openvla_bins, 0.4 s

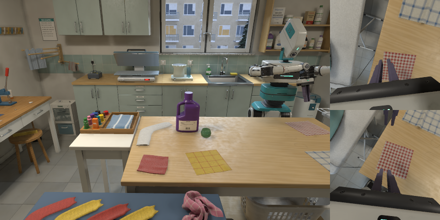R 1101 -76 1552, 14 99 4, -94 14 -32, 16. L 1186 4 1370, 1 93 37, -91 16 -37, 16. Base. Camera 681, 0 -93 -37

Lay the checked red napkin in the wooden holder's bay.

119 157 133 148 135 138 64 106 152 136 128 141 135 57 128 128 128
